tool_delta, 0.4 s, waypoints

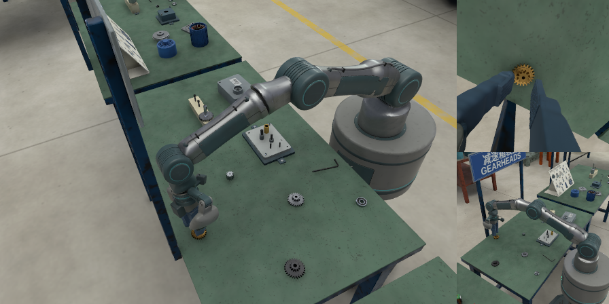R -139 848 530, 12 99 -11, 70 -16 -70, 32. Base. Camera 1717, -5 72 70, 100 6 0

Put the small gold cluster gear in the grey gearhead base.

R501493526500500500500 B500500500
